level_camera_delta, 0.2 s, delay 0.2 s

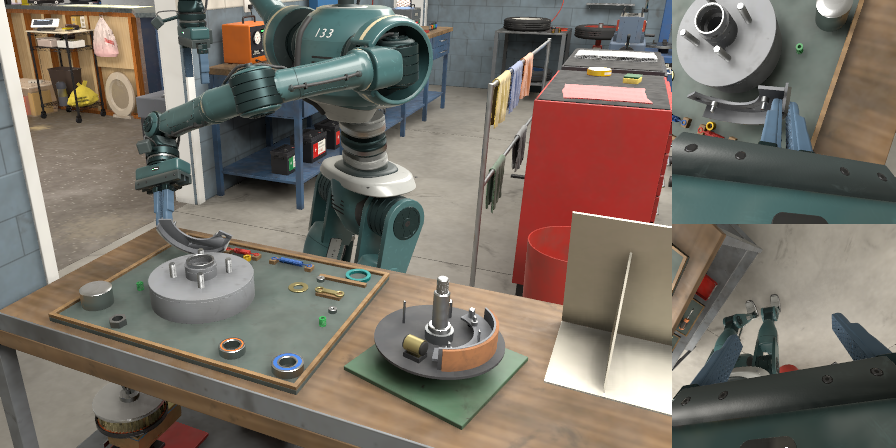R -358 256 1598, 0 100 0, -51 0 86, 110. L -356 482 1169, 10 79 -61, -91 31 26, 7. Base. Camera 1444, 0 39 92, 100 0 0

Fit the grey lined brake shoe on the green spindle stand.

R500500500 L484491480526482509493
